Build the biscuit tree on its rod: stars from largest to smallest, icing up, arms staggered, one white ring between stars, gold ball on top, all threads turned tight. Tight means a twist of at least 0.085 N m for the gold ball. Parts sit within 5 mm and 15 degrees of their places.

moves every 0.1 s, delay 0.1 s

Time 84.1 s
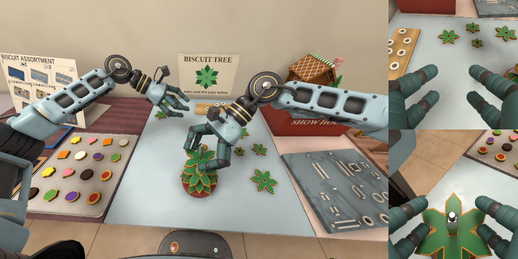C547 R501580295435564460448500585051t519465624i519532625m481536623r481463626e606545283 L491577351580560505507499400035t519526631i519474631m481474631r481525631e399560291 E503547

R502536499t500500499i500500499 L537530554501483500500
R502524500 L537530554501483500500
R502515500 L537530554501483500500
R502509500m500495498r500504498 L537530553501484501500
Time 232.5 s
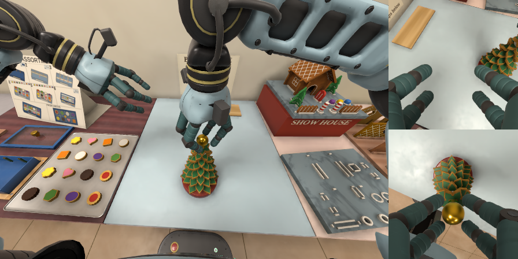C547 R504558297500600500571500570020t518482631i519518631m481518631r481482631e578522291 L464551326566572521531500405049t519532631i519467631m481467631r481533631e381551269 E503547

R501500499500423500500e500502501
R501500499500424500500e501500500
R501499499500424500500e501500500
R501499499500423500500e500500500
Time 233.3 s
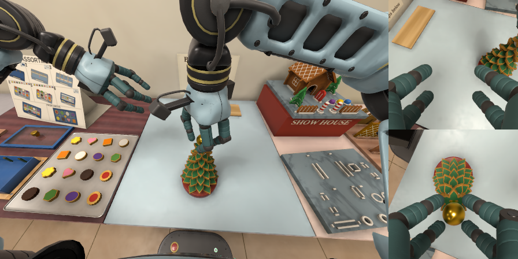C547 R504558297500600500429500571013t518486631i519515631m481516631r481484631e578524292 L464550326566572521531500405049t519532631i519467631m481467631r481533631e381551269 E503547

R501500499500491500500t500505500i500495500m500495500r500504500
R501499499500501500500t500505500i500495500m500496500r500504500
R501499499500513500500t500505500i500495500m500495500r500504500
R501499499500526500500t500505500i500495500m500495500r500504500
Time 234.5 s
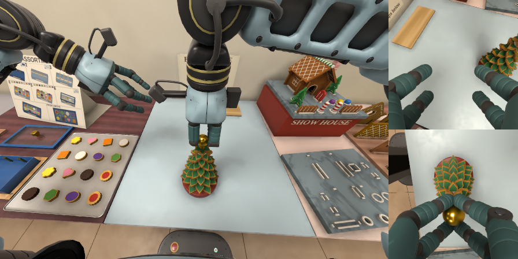C547 R504559297500600499531500595000t519495631i519506631m481506630r481494630e579515286 L464551326566572521531500405049t519532631i519467631m481467631r481533631e381551269 E503547

R502501498500573500500r500516491
R502502498500573500500
R502502498500573500500e498480482
R502502498500573500500
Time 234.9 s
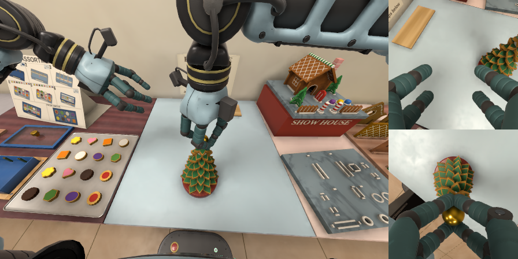C547 R504559297500600499584500554000t519495631i519506631m481506630r481494630e580509281 L464550326566572521531500405049t519532631i519467631m481467631r481533631e381551269 E503547

R502502498500573500500
R501502498500573500500e494480480
R501503498500573499500m500483491
R501503498500570499500
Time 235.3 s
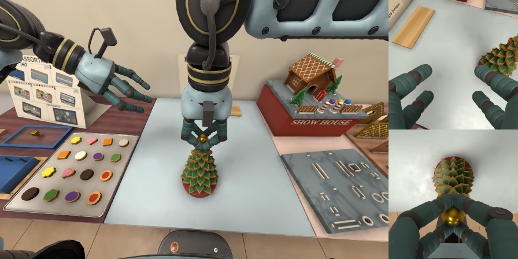C547 R504559297500600500595500469000t519495631i519506631m481505630r481494630e578503275 L464550326566572521531500405049t519532631i519467631m481467631r481533631e381551269 E503547

R501503498500552500500
hold
R502503498500513500500
hold
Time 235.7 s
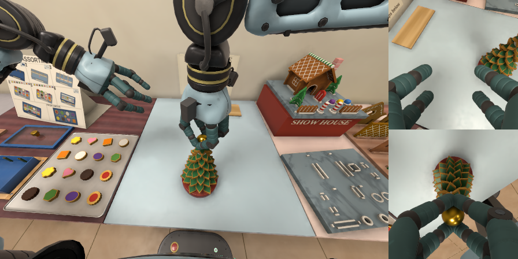C547 R504559297499600500573500431000t519495631i519506631m481505630r481494630e577500271 L464550326566572521531500405049t519532631i519467631m481467631r481533631e381551269 E503547

hold
hold
R501503498500523500500e495493492
R501503498500545500500
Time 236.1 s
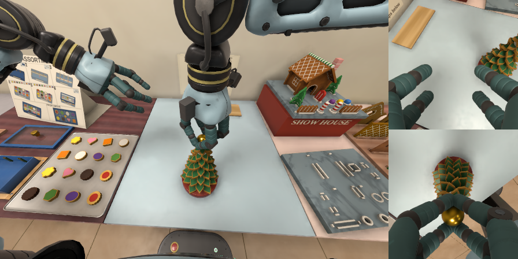C547 R504559297500600500569500427000t519495631i519506631m481505630r481494630e577499271 L464550326566572521531500405049t519532631i519467631m481467631r481533631e381551269 E503547

R501503498500564500500
R501503498500569499500e491489485
R501503498500553499500
hold
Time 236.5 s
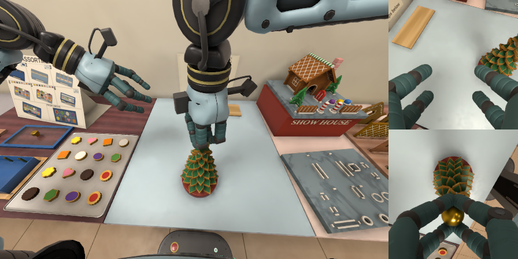C547 R504559297500600500516500401000t519495631i519506631m481505630r481494630e574495265 L464550326566572521531500405049t519532631i519467631m481467631r481533631e381551269 E503547

R502503498500514500500
hold
hold
hold
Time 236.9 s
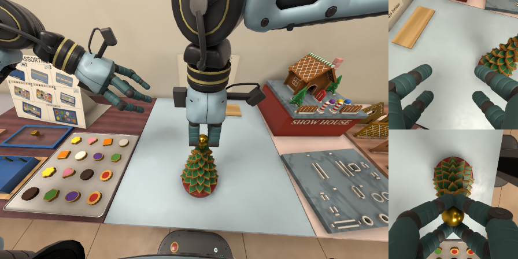C547 R504559297500600500497500400000t519495631i519506631m481505630r481494630e574495265 L464550326566572521531500405049t519532631i519467631m481467631r481533631e381551269 E503547

R501503498499522500500e500502505
R501503498499545500500e500502505
R501503498499564500500e500502505
R501503498500569499500e501503506
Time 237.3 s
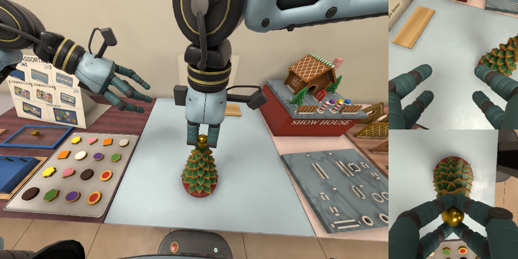C547 R504559297499600500471500404000t519495631i519506631m481505630r481494630e574495265 L464550326566572521531500405049t519532631i519467631m481467631r481533631e381551269 E503547

R502503498500553499500
hold
hold
hold
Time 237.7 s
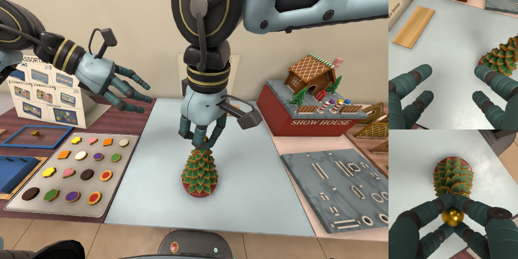C547 R504559297500600500426500432000t519495631i519505631m481507631r481496629e575496266 L464551326566572521531500405049t519532631i519467631m481467631r481533631e381551269 E503547

hold
hold
R502503498499493500500t499513493i500482490
R502503498499486500500t499505496i500491494m500491494r500505496
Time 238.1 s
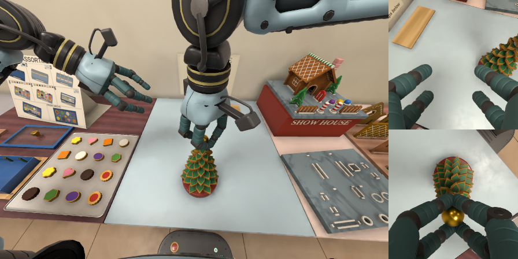C547 R505559297500600500425500434000t519495631i519505631m481507631r481496629e575496266 L464551326566572521531500405049t519532631i519467631m481467631r481533631e381551269 E503547

R502503498499486500500t499489499i500509499m500508499r500489501
Rt499479501i500522501m500520501r500478502
R502502498500495500500t500479501i500524501m500522501r500476502
R502500498t500486500i500520501m500517501r500475502
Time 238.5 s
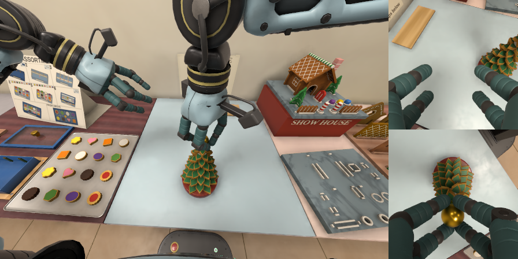C547 R505560297500600499434499425028t518477631i519521631m481521631r481480630e575497268 L464551326566572521531500405049t519532631i519467631m481467631r481533631e381551269 E503547

R501492499t500495500i500508500m500507500r500489501
R501483500i500502500r500498500
R508470502
R518461505i500499500r500502500
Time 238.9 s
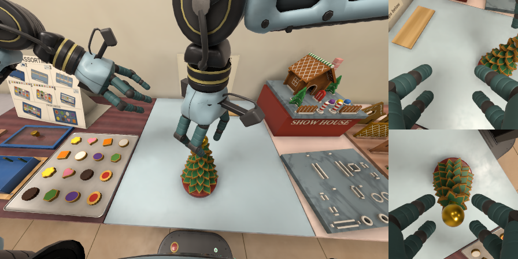C547 R505556297500600499434499425041t519472631i519529631m481528631r481471631e576497267 L464551326566572521531500405049t519532631i519467631m481467631r481533631e381551269 E503547

R535467511
R550479517
R560491522
R563497523
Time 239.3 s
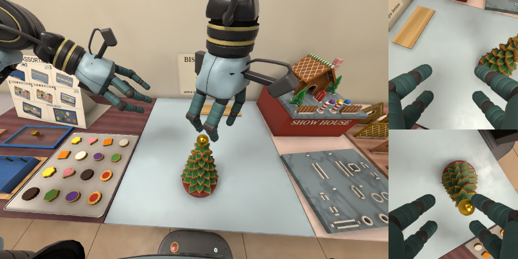C547 R515547301499600500434499425040t519472631i519528631m481528631r481472631e585499265 L464551326566572521531500405049t519532631i519467631m481467631r481533631e381551269 E503547

R554500519
R541501514
R525501508
hold
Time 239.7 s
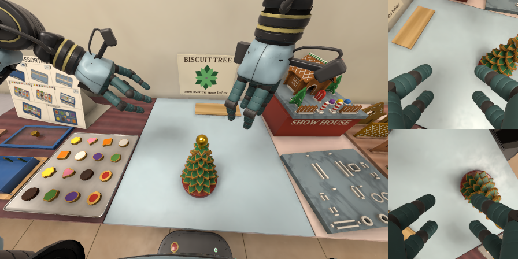C547 R531547308499600499434499425040t519472631i519528631m481528631r481472631e593503264 L464551326566572521531500405049t519532631i519467631m481467631r481533631e380551269 E503547

hold
hold
hold
hold
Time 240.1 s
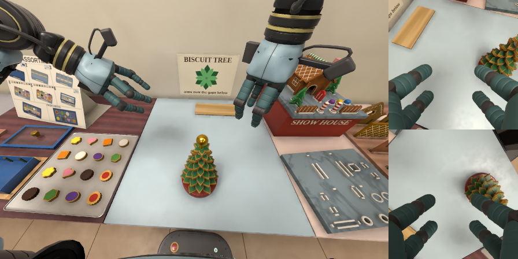C547 R532547308500600499434499424040t519472631i519528631m481528631r481472631e594503264 L464551326566572521531500405049t519532631i519467631m481467631r481533631e381551269 E503547

hold
hold
hold
hold
